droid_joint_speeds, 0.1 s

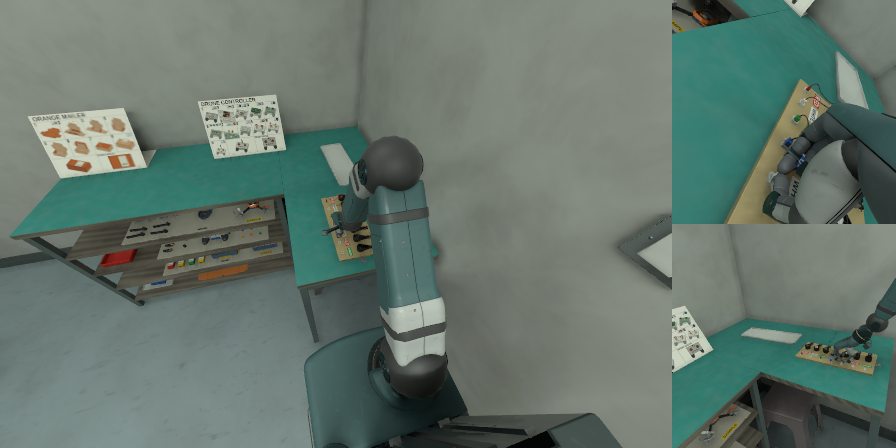R joints 2 36 121 -15 3, 584 2 18, 3 3 -100, 100 -6 3, 0, tips 18 35 106, 19 53 108, 6 43 74. Torso joints 618. Base. Head -14 49. Camera 16 154 746, 64 -16 -75, -25 -97 0

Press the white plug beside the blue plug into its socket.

[0.02, 0.03, -0.01, -0.02, -0.02, 1.00, 0.020, 0.058, -0.062, 0.026, -0.060, -0.062, 0.000, 0.000, 0.000, 0.000, 0.000, 0.000, 0.00, 0.00, 0.00]
